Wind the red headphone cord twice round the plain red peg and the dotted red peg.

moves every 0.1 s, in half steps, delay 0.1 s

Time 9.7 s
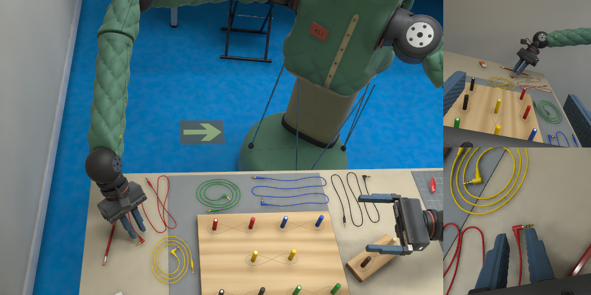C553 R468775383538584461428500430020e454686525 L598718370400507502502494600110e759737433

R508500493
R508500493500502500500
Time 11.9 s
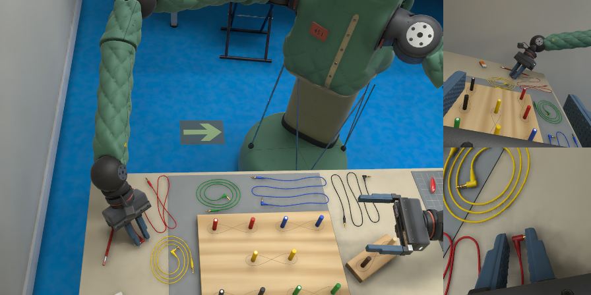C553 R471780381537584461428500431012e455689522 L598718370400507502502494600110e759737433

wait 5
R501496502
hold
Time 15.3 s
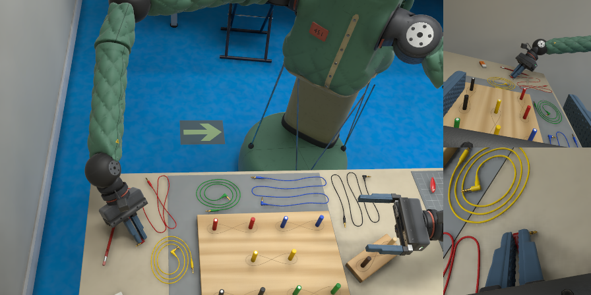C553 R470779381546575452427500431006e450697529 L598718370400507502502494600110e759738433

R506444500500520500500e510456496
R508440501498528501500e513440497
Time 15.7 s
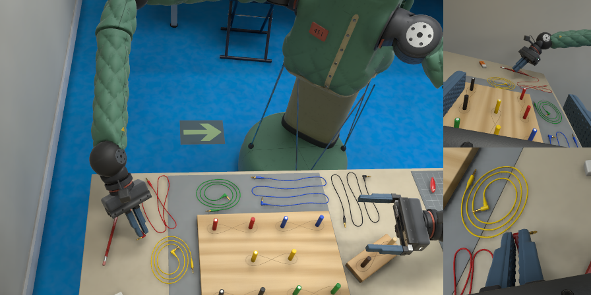C553 R472768380539575446419500441006e450685531 L598718370400507502502494600110e759737433

R520446496499536498500e532426485
R527446495497538500500e535428485
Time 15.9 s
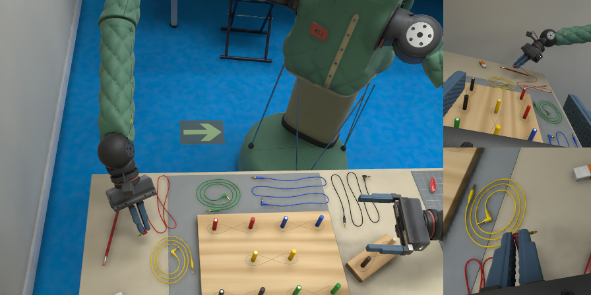C553 R474761380531574441411500454006e454672532 L598718370400507502502494600110e759737433

R534454497498536501500e544430477
R546458495500536500500e562420462
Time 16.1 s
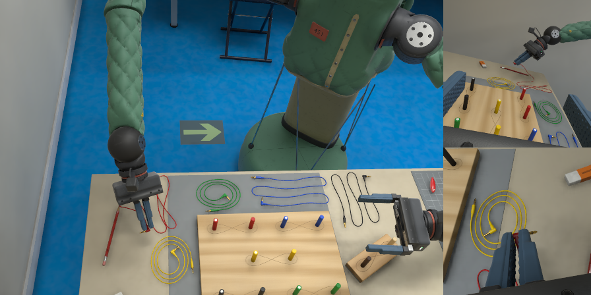C553 R476757379525574437407500463006e456668532 L598718370400507502502494600110e759738433

R552466492499534498500e583410449
R549478492500530500500e589420443
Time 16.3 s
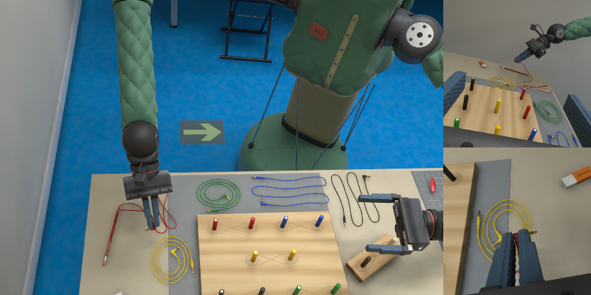C553 R482752378515574434402500478006e466652528 L598718370400507502502494600110e759738433

R542486493500526500500e584436445
R537490494500522500500e567460452
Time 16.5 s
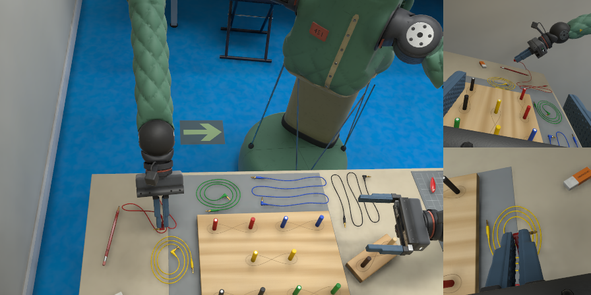C553 R487750377508574433401500488006e475644523 L598718370400507502502494600110e759738433

R537494497498522501500e546484462
R538500498498522501500e533500465
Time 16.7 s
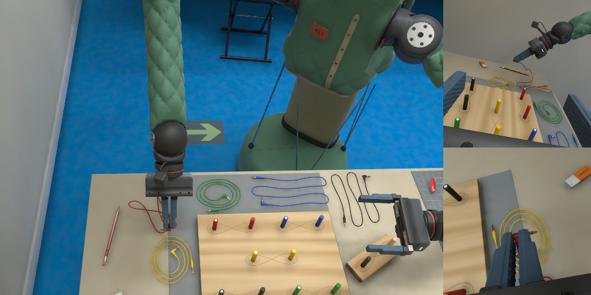C553 R490750376504573432400500494006e479641521 L598718370400507502502494600110e759737433

R540498494497522500500e532502464 L498496504
R544500493499522498500e528508462
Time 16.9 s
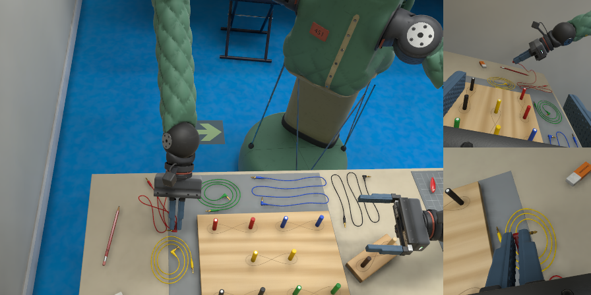C553 R494750376499573432400499501006e483638519 L598718370400507502502494600110e759738433

R550502493499526498500e509528465
R556502494497526500500e491546468
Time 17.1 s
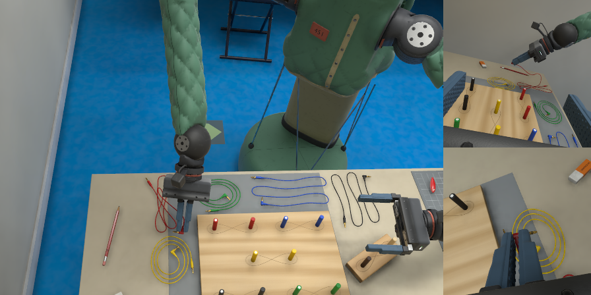C553 R499750374492573432401500511006e486638515 L598718370400507502502494600110e759737433

R546502495497522500500e481554472
R531500496497516500500e486548475
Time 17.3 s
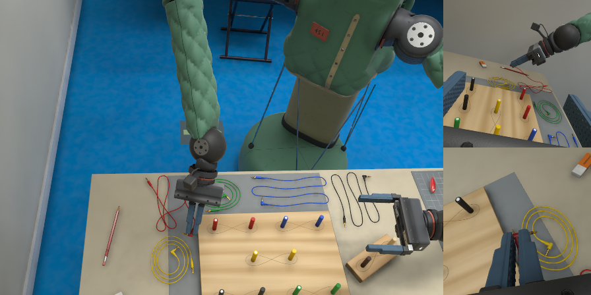C553 R505751373486572432402500520006e484643514 L598718370400507502502494600110e759737433

R516498500e496532480
R505496503500502500500e501518483
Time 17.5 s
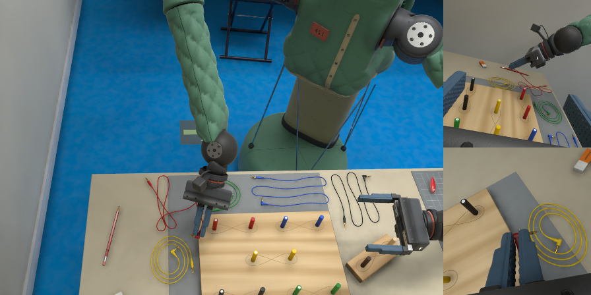C553 R508751372483572433403500525006e483645513 L597718370400507502502494600110e759738433

hold
hold
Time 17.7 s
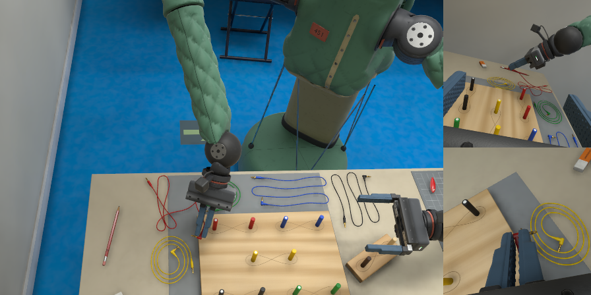C553 R508751372482572433403500525006e483645513 L598718370400507502502494600110e759737433

hold
R503518503e487540482
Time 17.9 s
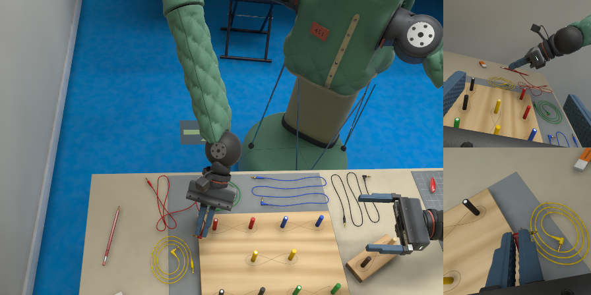C553 R508751373482572433403500525006e483645513 L598718370400507502502494600110e759737433

R508540506e467570481
R518564511e453598480
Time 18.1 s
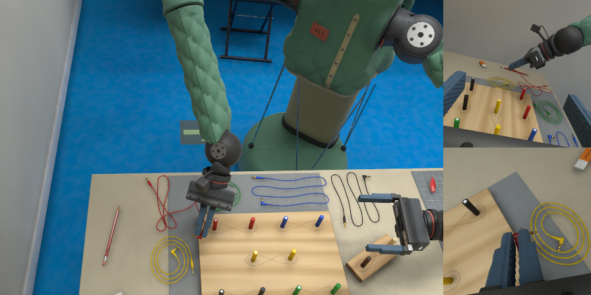C553 R509753373482572433403500525006e479650513 L598718370400507502502494600110e759737433

R530568513500498500500e452612478
R551554516500496500500e463600479
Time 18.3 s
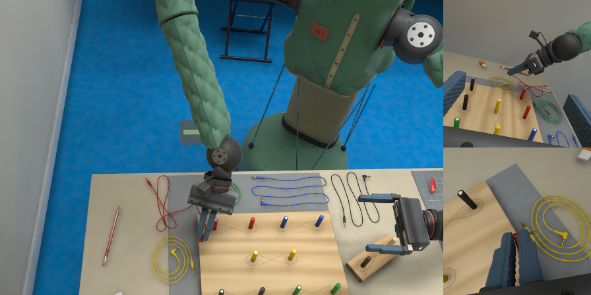C553 R510758373482572433403500525006e477655512 L598718370400507502502494600110e759738433

R570532519499492498500e489560478
R589512520497488500500e515524471 L503496503
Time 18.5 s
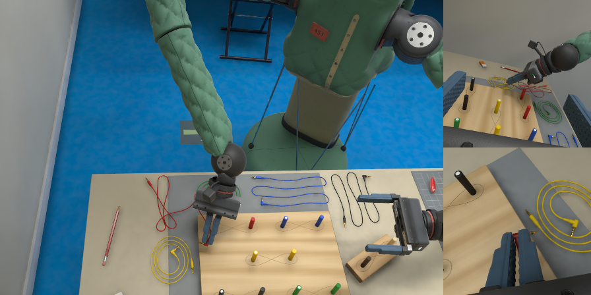C553 R515765375483573433403500524006e472665511 L597718370400507502502494600110e759738433

R608504523500484500500e528510465
R612500519500484500500e535506461
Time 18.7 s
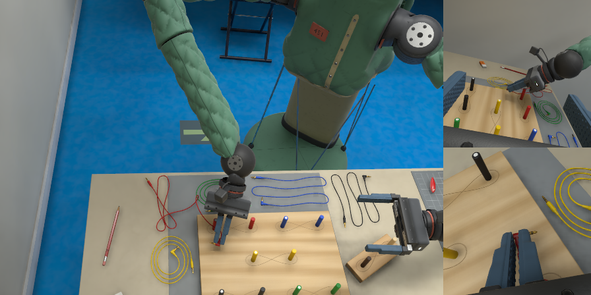C553 R526767377487572432402500519006e474667508 L598718370400507502502494600110e759737433

R609500519500484500500e537506460
R596502528500488500500e530506468
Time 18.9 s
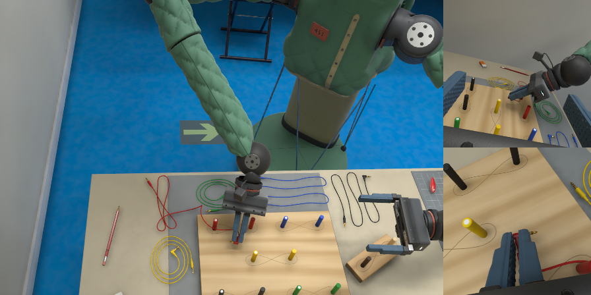C553 R538767378491572431401500513006e477667505 L598718370400507502502494600110e759738433

R580498539500490500500e521504479
R556496558499492498500e503502497
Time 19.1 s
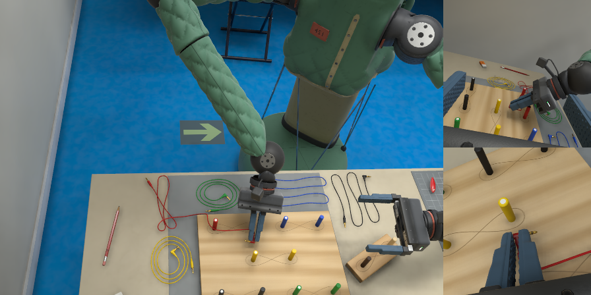C553 R548768381493572431400500509006e479666503 L598719370400507502502494600110e759738433

R531494571e486500512
R498498579502500499500e473500527 L498494504
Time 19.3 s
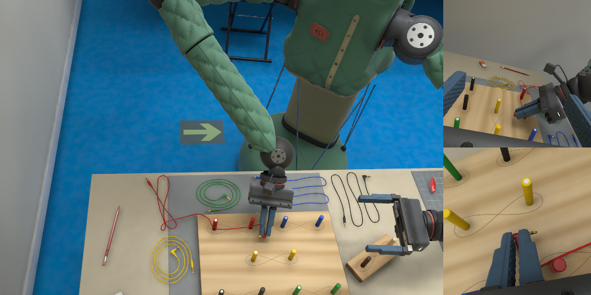C553 R552768385495572431400500507006e478666504 L598719370400507502502494600110e759738433

R471500576502504499500e467500535
R444500557500508500500
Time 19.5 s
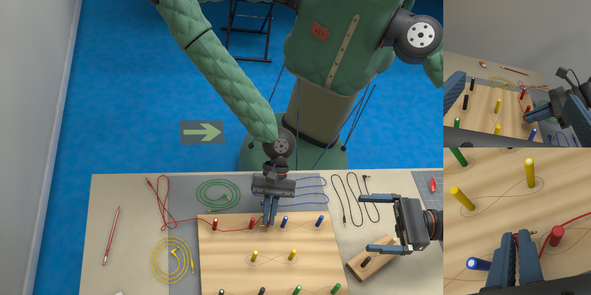C553 R553767393495572430400500507006e475665508 L598718370400507502502494600110e759737433

R424498535500512500500
R406498511501514502500e468506533 L500498503
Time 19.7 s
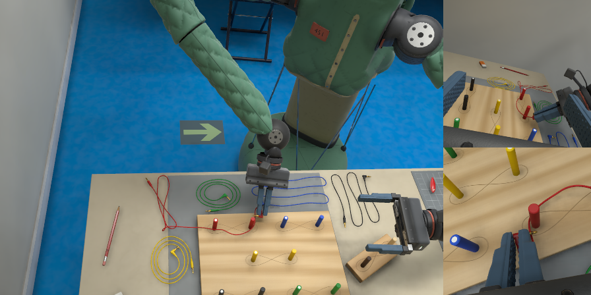C553 R546767400493572431401500510006e468666515 L598718370400507502501494600110e759738433

R391498497500516500500e472502532
R386494491500516500500e474506531
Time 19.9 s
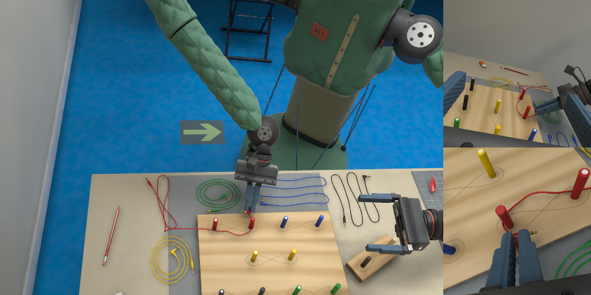C553 R539768401490572431401500514006e466666517 L597718370400507502502494600110e759738433

R386494491500516500500
R386490491500516500500e458542537 L500496503
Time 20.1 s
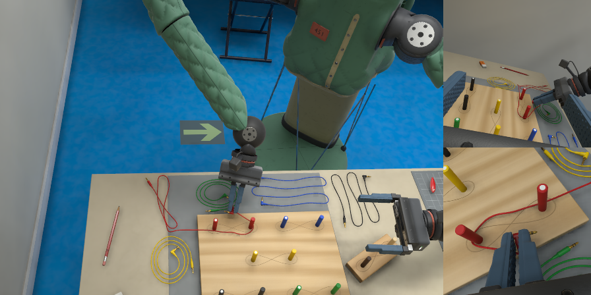C553 R527768400487572432402500520006e463665522 L598718370400507502502494600110e759737433

R387488493500516500500e459542536
R386486491500516500500e471526531
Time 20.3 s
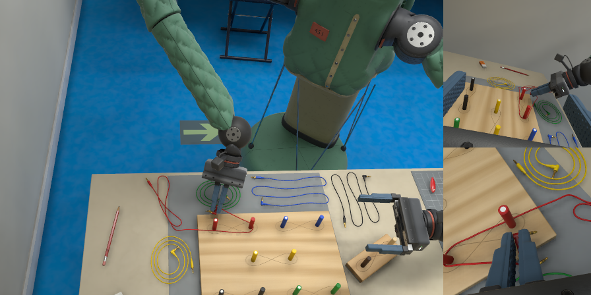C553 R512767398482572433404501527006e456670529 L598718370400507502502494600110e759738433

R389482491500514503500e483508523
R389482491500514503500
